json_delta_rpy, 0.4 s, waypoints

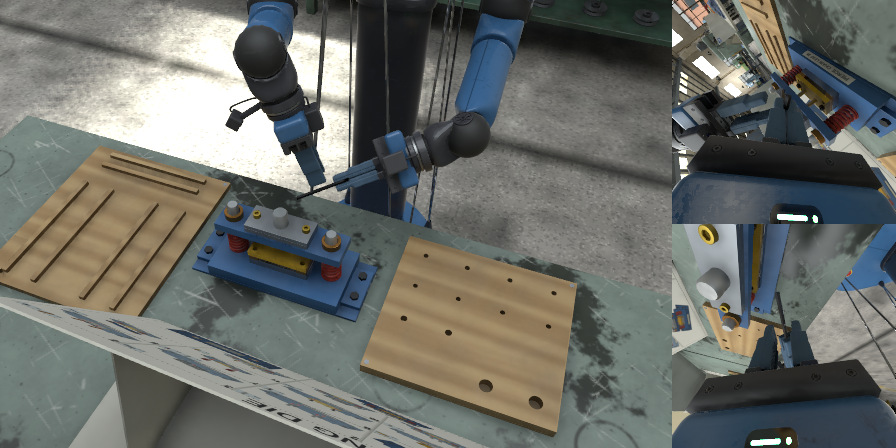R 413 -50 143, 11 38 -92, -93 -29 -23, 22. L 401 -6 120, 36 -87 -33, 53 49 -69, 5. Base. Camera 1111 138 842, -64 -14 -75, -22 98 1

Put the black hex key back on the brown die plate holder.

{"right": {"position": {"x": -4.2, "y": -58.3, "z": -3.0}}, "left": {"position": {"x": 15.9, "y": -20.5, "z": 16.7}, "rotation": {"roll": 10.9, "pitch": 3.1, "yaw": -1.1}, "grip": 0.00}, "base": {"forward": 0.1, "left": 0.0, "turn_left": 0.0}}
